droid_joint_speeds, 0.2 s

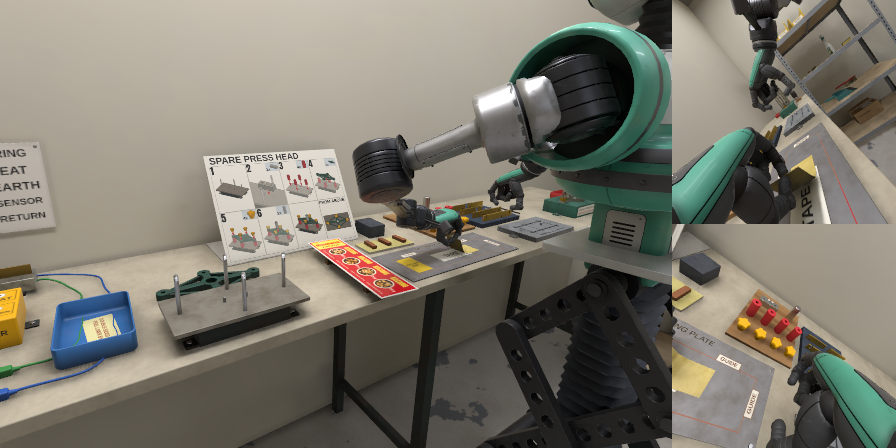R joints 100 80 -122 136 33 -64 84, 392 -257 118, 0 0 -100, 99 -17 0, 29, tips 16 17 107, 16 77 107, 6 43 75, -10 40 66, -22 39 60. L joints 65 33 -100 85 -15 26 71, 418 -78 43, 3 -55 -84, -3 84 -55, 0, tips 18 -38 107, 20 -50 108, 6 -45 63, -10 -43 57, -22 -41 52. Torso joints 326. Base. Camera -264 807 424, 78 -54 -31, -56 -83 3

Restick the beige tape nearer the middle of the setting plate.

[0.00, 0.00, 0.00, -0.02, 0.01, 0.02, -0.01, 0.71, 0.000, 0.000, 0.000, 0.000, 0.000, 0.000, 0.000, 0.000, 0.000, 0.000, 0.000, 0.000, 0.000, 0.000, 0.000, -0.01, -0.02, 0.02, -0.05, 0.03, 0.06, 0.00, 1.00, 0.000, 0.000, 0.000, 0.000, 0.000, 0.000, 0.000, 0.000, 0.000, 0.000, 0.000, 0.000, 0.000, 0.000, 0.000, 0.000, 0.000, 0.000, 0.00]
